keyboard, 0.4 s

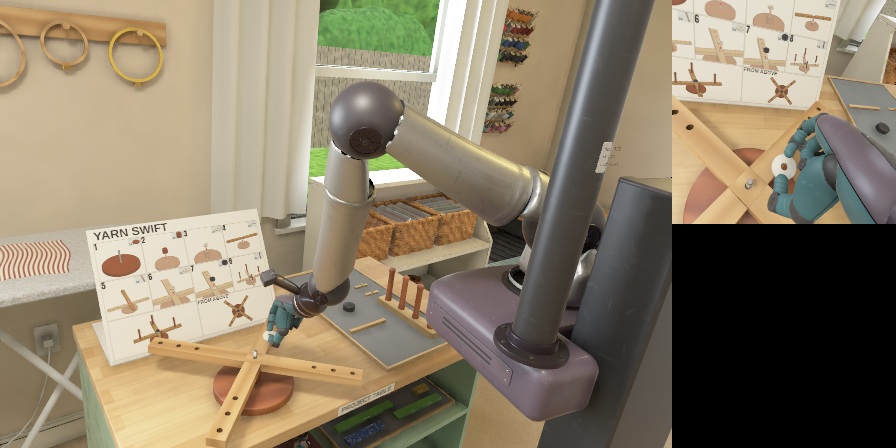R -86 592 870, -36 93 -7, -21 0 98, 12, tips 17 28 107, 17 65 109, 6 45 64, -10 42 57, -22 41 52. Camera 1479, 3 35 94, 100 -9 0

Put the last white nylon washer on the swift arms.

> a14 f2 s17 k2 l1 x12
